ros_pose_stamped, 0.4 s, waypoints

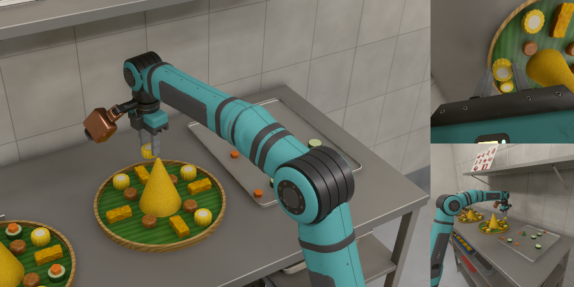R 817 244 94, 0 -1 -100, -94 -35 0, 38. Base. Camera -423 566 1023, 75 -31 -58, -37 -93 2
pose: {position: {x: 0.8167, y: 0.2436, z: 0.0937}, orientation: {x: 0.823, y: -0.568, z: 0.002, w: 0.004}}
gripper: {position: 0.0376}
base: {forward: 0.0000, left: 0.0000, turn_left: 0.000}

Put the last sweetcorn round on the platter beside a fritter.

pose: {position: {x: 0.6807, y: 0.3631, z: 0.0944}, orientation: {x: 0.864, y: -0.503, z: 0.001, w: 0.001}}
gripper: {position: 0.0363}
base: {forward: -0.0002, left: 0.0001, turn_left: 0.000}
